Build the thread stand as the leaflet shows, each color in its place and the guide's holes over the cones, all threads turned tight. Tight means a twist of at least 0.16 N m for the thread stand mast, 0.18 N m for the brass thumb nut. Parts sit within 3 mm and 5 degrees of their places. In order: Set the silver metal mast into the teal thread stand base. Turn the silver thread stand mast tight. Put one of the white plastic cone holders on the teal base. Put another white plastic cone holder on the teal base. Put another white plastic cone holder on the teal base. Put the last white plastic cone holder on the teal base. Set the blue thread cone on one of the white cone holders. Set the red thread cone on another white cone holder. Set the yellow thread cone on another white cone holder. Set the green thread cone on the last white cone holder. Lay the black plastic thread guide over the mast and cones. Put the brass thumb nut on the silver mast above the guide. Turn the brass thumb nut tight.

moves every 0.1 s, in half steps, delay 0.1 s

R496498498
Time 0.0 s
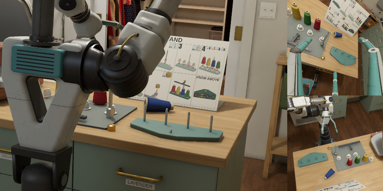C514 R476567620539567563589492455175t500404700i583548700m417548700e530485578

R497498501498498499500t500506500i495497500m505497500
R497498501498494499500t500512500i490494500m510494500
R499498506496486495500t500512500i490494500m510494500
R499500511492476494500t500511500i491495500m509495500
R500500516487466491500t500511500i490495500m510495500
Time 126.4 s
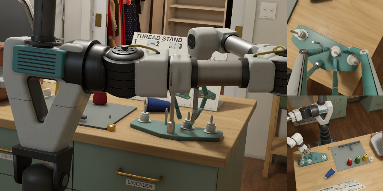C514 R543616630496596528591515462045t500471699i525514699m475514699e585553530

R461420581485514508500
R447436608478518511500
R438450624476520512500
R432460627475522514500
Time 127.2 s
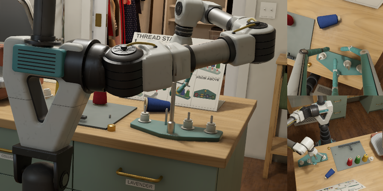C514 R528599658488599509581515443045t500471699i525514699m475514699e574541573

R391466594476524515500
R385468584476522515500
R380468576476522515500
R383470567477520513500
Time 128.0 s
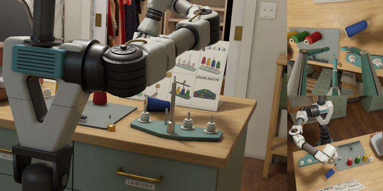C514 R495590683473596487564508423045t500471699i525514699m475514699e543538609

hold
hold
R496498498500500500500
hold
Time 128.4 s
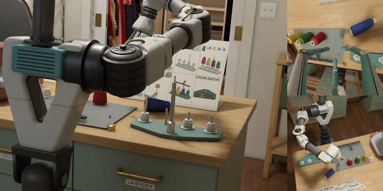C514 R490589685471595486561507421045t500471699i525514699m475514699e538538612

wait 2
B500506500
B501517500
B501530500
B501542500
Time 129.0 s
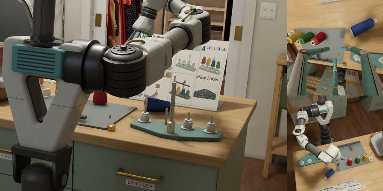C514 R490589685471595486561507421045t500471699i525514699m475515699e536538613

B501552500
B502559500
B503564500
B503567500
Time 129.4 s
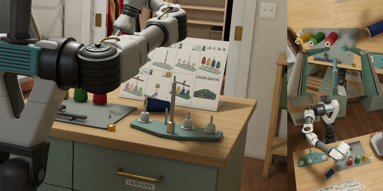C514 R469589693471595486562507421045t500471699i525514699m475514699e515538621

B502568499
B502567500
B502563500
B502557500
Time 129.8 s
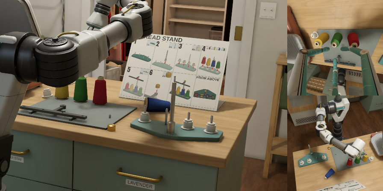C514 R443589703472595486562506421045t500471699i525514699m475514699e490538630

B501549500
B501539500
B501528500
B501515500
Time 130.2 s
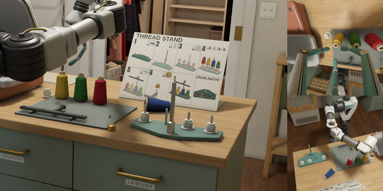C514 R423589711472595486561506421045t500471699i525514699m475514699e472538637

hold
hold
hold
hold
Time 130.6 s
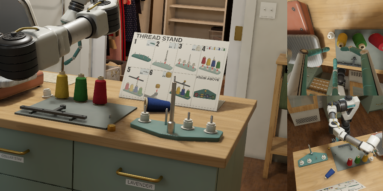C514 R420589712472595486561506421045t500471699i525514699m475514699e469538638

hold
hold
hold
hold
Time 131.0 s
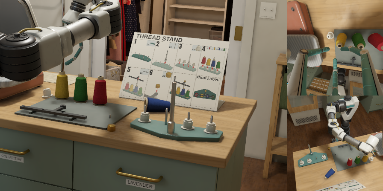C514 R421589712471595486561507421045t500471699i525514699m475514699e468538638

hold
hold
R491500509
R483504523
R466516547503500499500
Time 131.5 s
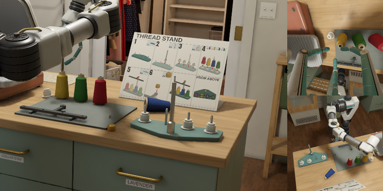C514 R420589712471595486561507421045t500471699i525514699m475514699e468538639

R454530564
R451554558
R457576538
R467594514
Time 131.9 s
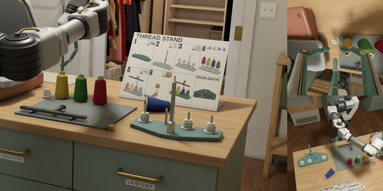C514 R414594721471595486562507422045t500471699i525514699m475514699e457540645

R475598500
R480584494
R483564493
R489538494
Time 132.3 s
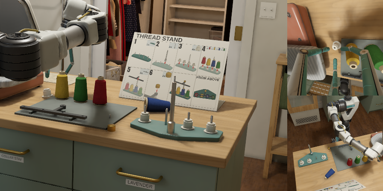C514 R410609722472595486562507421045t500471699i525514699m475514699e457547646

hold
R497506496
hold
hold
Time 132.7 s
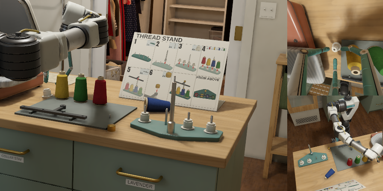C514 R410612722472595487562507421045t500471699i525514699m475514699e458550646

R496498498
hold
hold
R495498497
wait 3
R495506497
R493516496
R489536494
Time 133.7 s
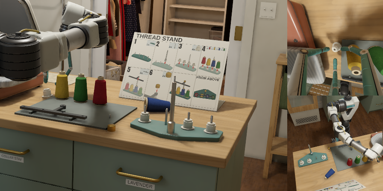C514 R409613722472595487561507421045t500471699i525514699m475514699e458550646

R488550493503500499500t500502500i498499500m501499500
R487552491i497498500m502499500
R489542494t500506499i492495498m508495498
R492526494t500499500i500500501m499500500
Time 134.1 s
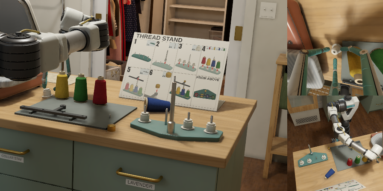C514 R408619721472595487561508421042t500473699i523513699m476514699e459553646

Rt500503499i496498499m504498499
Rt500499501i503502501m498501502
hold
R496498498m498501501
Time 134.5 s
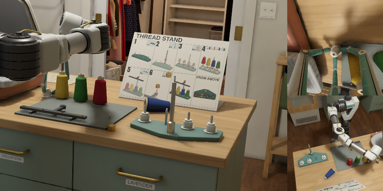C514 R407623721472595488561508422034t500475698i520511699m480512698e460555646

hold
Rt500501500i499500500m502499500
Rt500505500i496498500m505498500
hold
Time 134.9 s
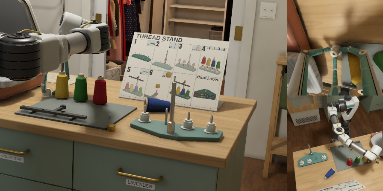C514 R407623721472595488561508422037t500475699i521512699m479512700e460555646

Rt500505500i496498500m505497500
Rt500501500i499499500m501499500
Rt500505498i494496498m506496497
Rt500509497i489494496m511493496
Rm510494496
